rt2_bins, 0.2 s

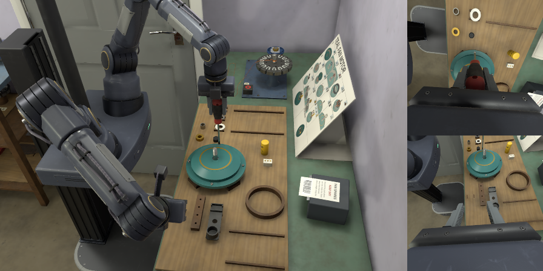R 389 -419 212, 1 71 -71, 100 -2 0, 50. L 456 -20 203, 0 0 -100, 100 3 0, 32. Base. Camera 605 -986 958, -15 74 -66, 99 15 -6

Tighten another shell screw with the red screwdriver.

0 128 128 128 128 128 128 138 127 128 128 128 128 45 255 128 128 128
